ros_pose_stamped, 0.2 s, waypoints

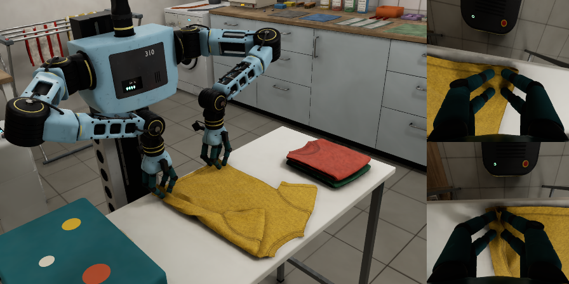R 336 -114 18, 0 2 -100, 0 100 2, 5, tips 18 -9 131, 19 12 131, -19 12 132, -19 -10 131. L 335 109 17, 0 0 -100, -17 99 0, 9, tips 19 13 131, 19 -13 130, -19 -12 131, -19 12 131. Base. Camera 1207 -603 688, -69 55 -47, 65 76 -6
right_pose: {position: {x: 0.3363, y: -0.1142, z: 0.0179}, orientation: {x: 0.002, y: 1.000, z: 0.011, w: 0.002}}
right_gripper: {position: 0.0049}
right_thumb: {thumb_x: 0.0184, thumb_y: -0.0095, thumb_z: 0.1309}
right_index: {index_x: 0.0186, index_y: 0.0116, index_z: 0.1312}
right_middle: {middle_x: -0.0186, middle_y: 0.0119, middle_z: 0.1316}
right_ring: {ring_x: -0.0186, ring_y: -0.0101, ring_z: 0.1314}
left_pose: {position: {x: 0.3347, y: 0.1089, z: 0.0165}, orientation: {x: -0.086, y: 0.996, z: -0.001, w: 0.001}}
left_gripper: {position: 0.0092}
left_thumb: {thumb_x: 0.0186, thumb_y: 0.0126, thumb_z: 0.1310}
left_index: {index_x: 0.0186, index_y: -0.0128, index_z: 0.1304}
left_middle: {middle_x: -0.0186, middle_y: -0.0125, middle_z: 0.1305}
left_ring: {ring_x: -0.0186, ring_y: 0.0124, ring_z: 0.1310}
base: {forward: 0.0000, left: 0.0000, turn_left: 0.000}

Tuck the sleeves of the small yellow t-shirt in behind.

right_pose: {position: {x: 0.3366, y: -0.1156, z: 0.0175}, orientation: {x: 0.002, y: 1.000, z: 0.011, w: 0.002}}
right_gripper: {position: 0.0000}
right_thumb: {thumb_x: 0.0184, thumb_y: -0.0045, thumb_z: 0.1310}
right_index: {index_x: 0.0186, index_y: 0.0066, index_z: 0.1312}
right_middle: {middle_x: -0.0186, middle_y: 0.0059, middle_z: 0.1315}
right_ring: {ring_x: -0.0186, ring_y: -0.0041, ring_z: 0.1313}
left_pose: {position: {x: 0.3347, y: 0.1089, z: 0.0155}, orientation: {x: -0.086, y: 0.996, z: -0.001, w: 0.001}}
left_gripper: {position: 0.0100}
left_thumb: {thumb_x: 0.0188, thumb_y: 0.0127, thumb_z: 0.1313}
left_index: {index_x: 0.0186, index_y: -0.0127, index_z: 0.1314}
left_ring: {ring_x: -0.0186, ring_y: 0.0126, ring_z: 0.1314}
base: {forward: -0.0001, left: 0.0000, turn_left: 0.000}
